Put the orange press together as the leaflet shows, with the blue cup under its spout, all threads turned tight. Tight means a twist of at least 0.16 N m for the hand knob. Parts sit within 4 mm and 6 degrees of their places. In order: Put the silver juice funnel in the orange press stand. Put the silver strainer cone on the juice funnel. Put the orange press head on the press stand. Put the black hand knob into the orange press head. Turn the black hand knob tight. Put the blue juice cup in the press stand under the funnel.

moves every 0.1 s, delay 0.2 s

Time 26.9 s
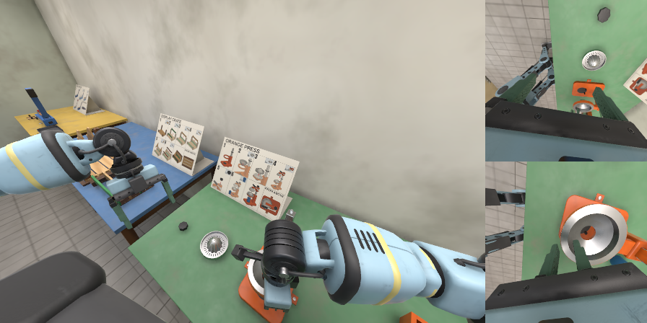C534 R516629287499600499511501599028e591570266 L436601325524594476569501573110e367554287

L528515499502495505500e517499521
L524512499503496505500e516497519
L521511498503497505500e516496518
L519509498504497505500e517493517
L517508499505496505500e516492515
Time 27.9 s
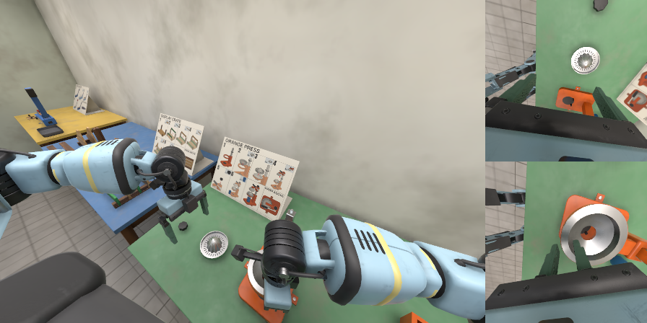C534 R516628287499600499511501599028e591570266 L460612324508599490557504582110e383549305

L505503500504498502500e507492505
L504502501503499502500e508493505
L502502501502499502500e507494504
L501502501502499502500e505495503
L501501500502499501500e504497502
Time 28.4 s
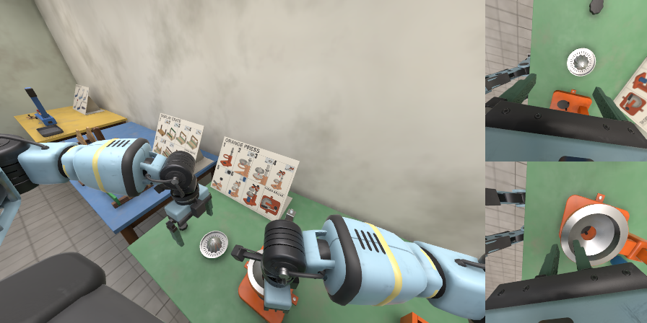C534 R516628287499600499511501599028e591570266 L463614324502600497554501584110e388544309

Le502499501
hold
L500500500
hold
hold
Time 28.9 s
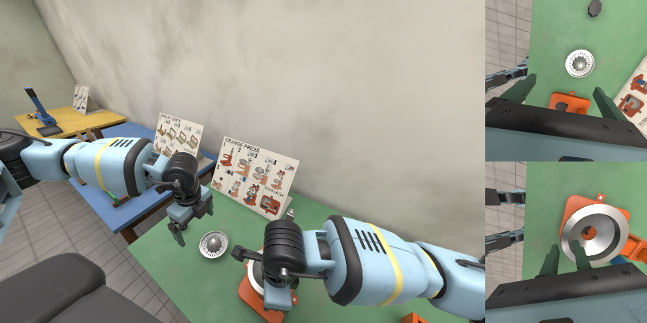C534 R516628287499600499511501599028e591570266 L463614324500600500552500585110e389542310

R500491500 L500511500500500500485
R503482499500502500500 L500523500500500500460
R517484497500511499500 L500537499500500501460
R533491494500522499503 L500546499500500500460e509516506
R544499492500529500500 L501550500500500500460e511517507
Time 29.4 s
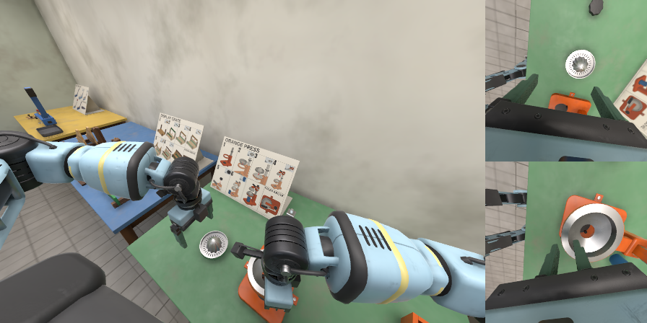C534 R518623286499600500515500599028e594567265 L463621324500600500552500585089e391546311

R548505491500532500500 L501547500500500500460e512517507
R550509490499534500500 L499538499500500500469
R550507491500534500500 L499524500
R550508490500533500500 L500512499
R550508490500533500500
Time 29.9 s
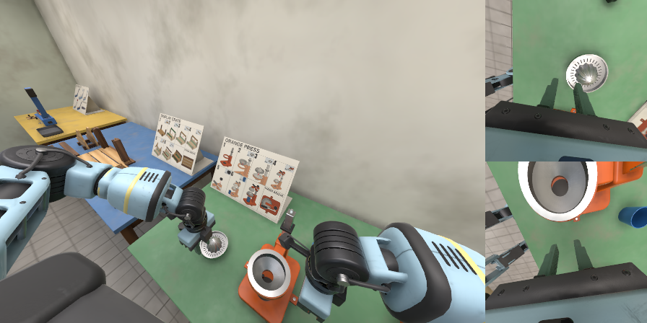C534 R543624282500600500567500574031e615569248 L463645324499600500552500585022e396555314

R550508490500534499500
R550509490500534499500e524496458
R550508491500534500500e521494458
R550508490500533500500e517495458
R550508490500533500500 L500500500
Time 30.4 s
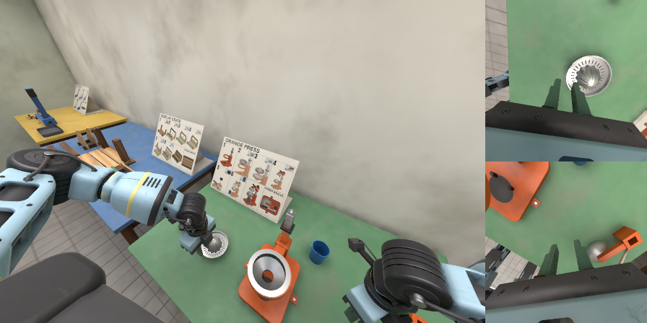C534 R570629276500600500598500519031e629568224 L463647324500600500552500585022e396556314

R550508490500534500500
R549508490500534500500
R548509491500532499500
R541517492500527499500
R531524494500521500500
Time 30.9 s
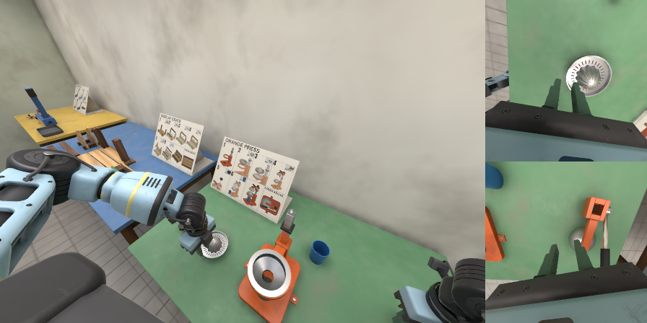C534 R598633271500600500590500456031e635566203 L463647324500600500552500585022e396556314

R518524497500512500500
R507520499
R501511500
R499503500500500500500
hold
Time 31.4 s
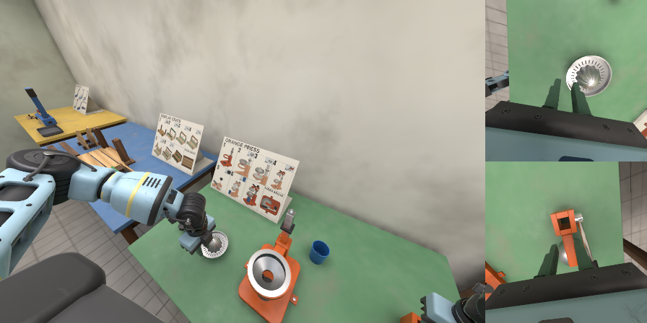C534 R609644268500600500575500434031e635568199 L463647324500600500552500585022e396556314

hold
R500500500 L499509502
L498518503
L497524502
L498526501
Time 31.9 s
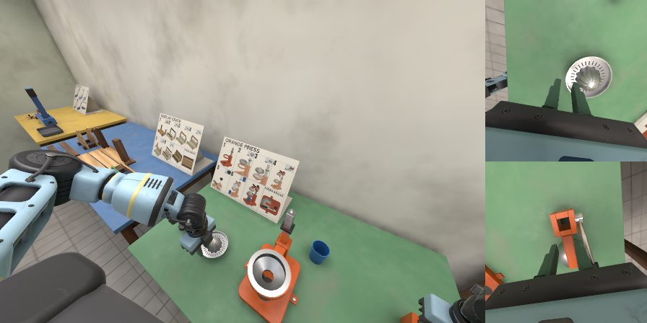C534 R609644269500600500575500434031e635568200 L463651325500600500552500585022e397558315

L499523501
L499517501
L500509500
hold
hold
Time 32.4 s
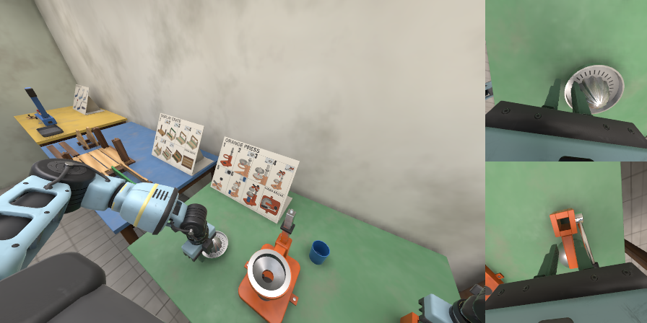C534 R609644269500600500575500434031e635568199 L462661325500600500552500585022e399563315

L500500500
hold
hold
L500500500500500500478
hold
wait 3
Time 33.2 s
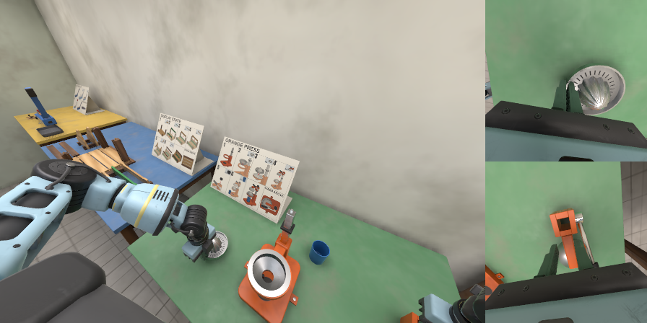C534 R609644269500600500575500434031e635568199 L462661325500600500552500585002e399563315

hold
L500490500
L501480499e496487500
L508469495500503500500
L514462490500507500500
